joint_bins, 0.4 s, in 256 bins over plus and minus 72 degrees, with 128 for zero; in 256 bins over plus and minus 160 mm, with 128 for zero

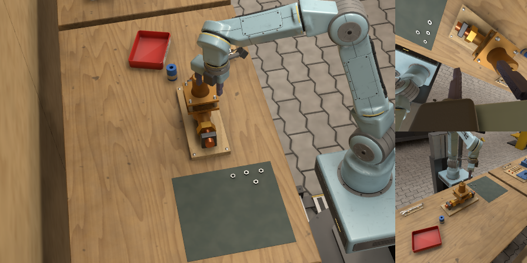R joints 50 16 39 92 -37 91 -79, 484 -151 237, 0 0 -100, 67 -74 0, 60. Torso joints 427. Base. Camera 693 1013 1480, -8 -64 -77, -98 18 -5

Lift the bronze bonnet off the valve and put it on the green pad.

118 140 112 94 115 155 167 213 128 128 128 128
